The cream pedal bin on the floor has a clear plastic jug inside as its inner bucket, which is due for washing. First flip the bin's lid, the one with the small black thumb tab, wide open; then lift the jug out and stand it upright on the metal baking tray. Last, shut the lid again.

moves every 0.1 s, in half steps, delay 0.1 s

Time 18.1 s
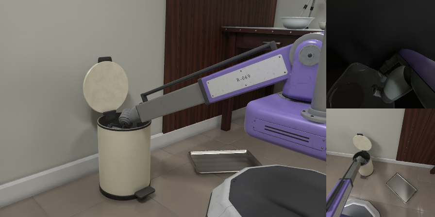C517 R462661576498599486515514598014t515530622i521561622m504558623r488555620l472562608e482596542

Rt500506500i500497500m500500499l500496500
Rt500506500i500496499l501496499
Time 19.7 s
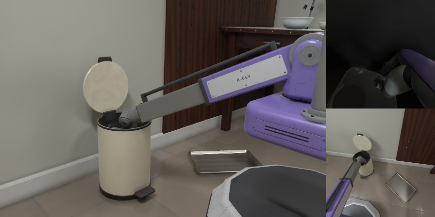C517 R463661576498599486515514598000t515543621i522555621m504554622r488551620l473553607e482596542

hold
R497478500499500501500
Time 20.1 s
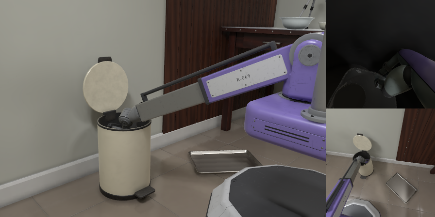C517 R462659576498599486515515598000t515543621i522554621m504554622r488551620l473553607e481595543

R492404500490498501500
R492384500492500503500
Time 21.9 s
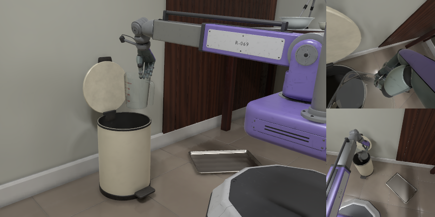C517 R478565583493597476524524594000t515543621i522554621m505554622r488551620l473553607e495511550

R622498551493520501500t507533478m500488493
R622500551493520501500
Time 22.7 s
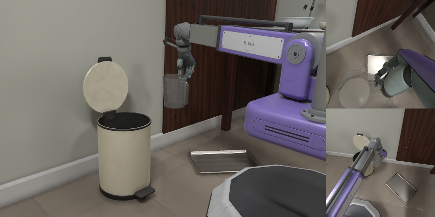C517 R525571603482594471547534582000t515542621i522554621m501553621r488550620l473553607e535514570

R599570539499516499500
R593578537500516500500
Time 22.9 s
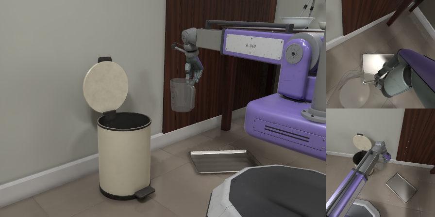C517 R535577607481594471552534578000t515542621i522554621m501553621r488550620l473553607e543519574

R591580537500516500500
R591580537500516500500
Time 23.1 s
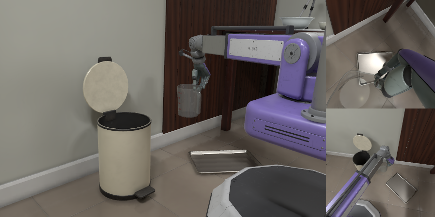C517 R544585611479594472556535575000t515542621i522554621m501553621r488550620l473553607e551525578

R591580537501516499500t506534479i498478490
R588580537501514499500
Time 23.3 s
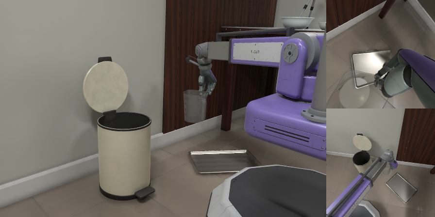C517 R553594615477594473560535572000t515542621i522554621m501553621r488550620l473553607e558533581

R588582537501514499500
R589580535500516500500
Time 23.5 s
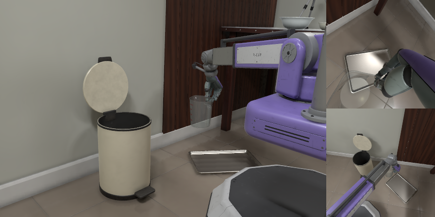C517 R562602618477594474563535569000t515542621i520553621m501552621r488550620l473553607e565540585

R591580537500516500500
R589582535501516499500
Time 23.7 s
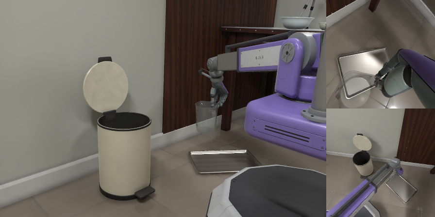C517 R571610622475594476567535565000t515542621i520553621m501552621r488550620l473553607e572547588

R588584537501514499500
R583586532501514499500
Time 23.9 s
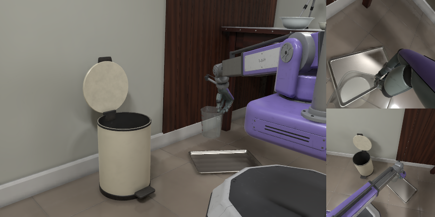C517 R580619626474594477571535562000t515542621i520553621m501552621r488550620l473553607e579554592

R581590532500514500500
R576594531500514500500
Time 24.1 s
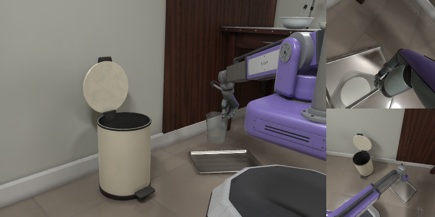C517 R588628629473594479573535558000t515542621i520553621m501552621r488550620l473553607e586562596

R574594531501512499500
R567594527501512499500
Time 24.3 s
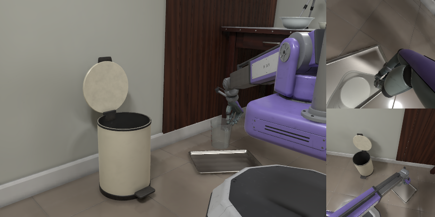C517 R596638632472594480576535555000t515542621i520553621m501552621r488550620l473553607e592571600

R558586521500510500500
R544568518500508500500t506534478i499479490m504489494
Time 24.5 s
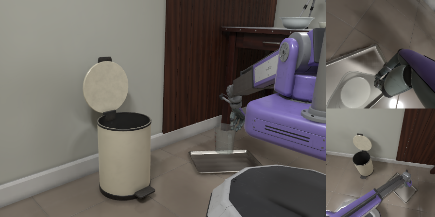C517 R602648635471594481578535552000t515542621i520553621m501552621r488550620l473553607e598579603

R531546514501506499500
R514522506
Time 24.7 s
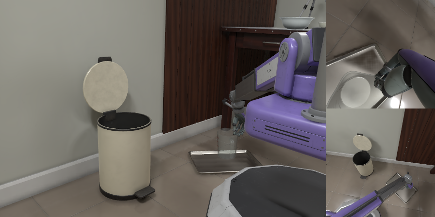C517 R607654637471594481579535550000t515542622i521553621m506553621r488550620l473553607e602586606

R507506501t504535478m496493497
hold
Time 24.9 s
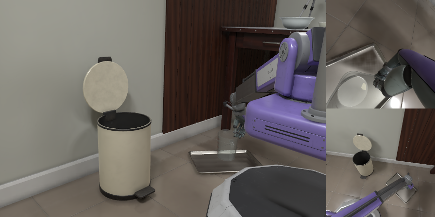C517 R608657637471594482580534549000t516542622i521553621m509553621r488550620l473553607e603589607

Rm497492496
Rt506534478m500489494
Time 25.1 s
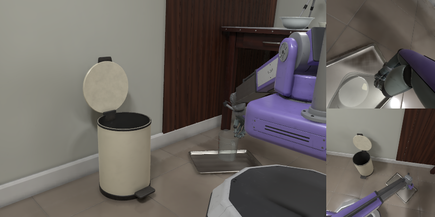C517 R608657637471594482580534549000t514542621i521553621m504554622r488550620l473553607e603589607

R500504500499500501500
R500518500497500503500
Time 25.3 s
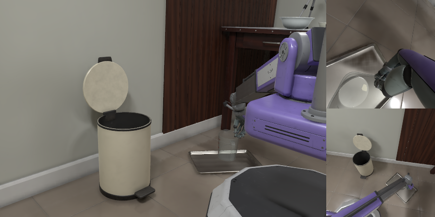C517 R608657637471594482580534549000t514542621i521553621m505554622r488550620l473553607e603589607

R500532500494500503500
R500540500494500503500
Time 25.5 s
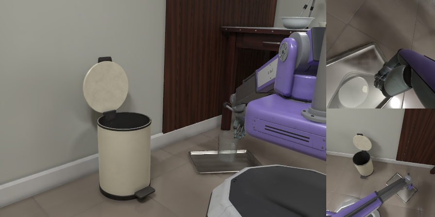C517 R608659637470594481580535549000t514542621i521553621m505554622r488550620l473553607e603591607

R500538500494500503500
R500528500
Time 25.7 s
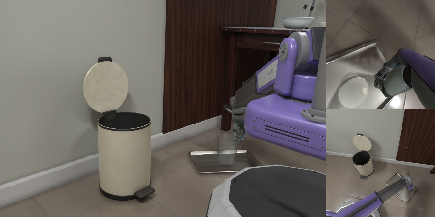C517 R608664637470593479579537548000t514542621i521553621m505554622r488550620l473553607e604594608

R500514500
R500504500
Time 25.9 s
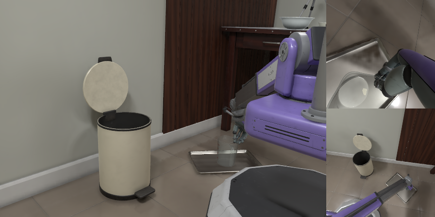C517 R608666637469593478579538548000t515542621i521553621m505553621r488550620l473553607e604597609

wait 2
R499502499t503519491i499489496m500495498
Rt501500500i500501500m500501500
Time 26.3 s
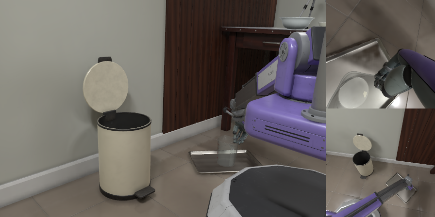C517 R608666637469593478579538548000t515542621i521553621m505553621r488550620l473553607e604598610

R497502497t500499500r500501500l500501500
R496502499
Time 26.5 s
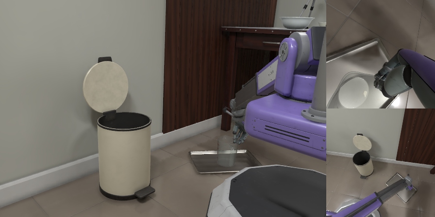C517 R608666637469593478579538548000t515541622i521553621m505553621r488550620l473553607e604598610

R496500499t500500499i500501500m500501500r500502500l500502500
R496500499i500501500m500502500r500502500l500502500
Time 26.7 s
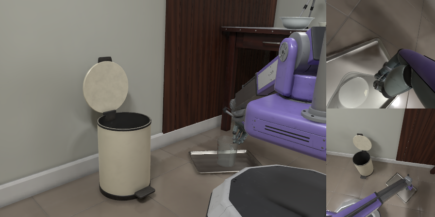C517 R608666637469593478579538548000t515539622i521554621m505554621r488551620l473553607e604598609

R497500497t500496499i500505501m500506500r500506500l500505501
R497500497t500491500i500510502m500512501r500509500l500510501
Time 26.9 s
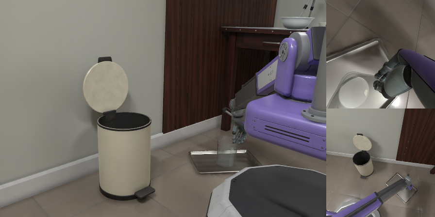C517 R607666637469593478579538548001t515539622i521555621m505555621r488552620l473554607e603598609

R497498497t500489500i499514502m500513501r500511500l500510501
R496494499t500489501i500512501m499513501r500512500l500513500
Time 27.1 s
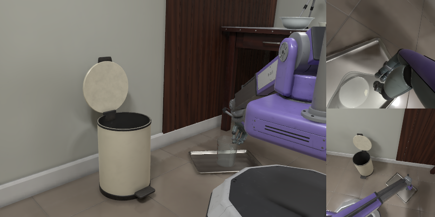C517 R607667637469593478579538548009t515536621i521559622m505560622r488556620l472559608e603598609

R497482500t500489501i500510500m499512501r500513500l500512500
R499466499t501489500i500509499m499512500l501509499
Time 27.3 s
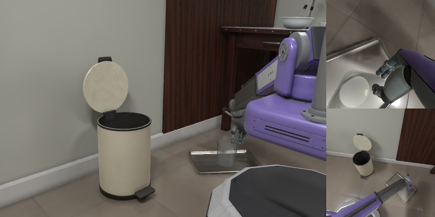C517 R607666637469593478579538548025t514529622i521568623m505569622r488564620l473566608e603598609

R499448499t501489500i500509500m500510500r500513499l500511498
R499436499m500506500l500509499
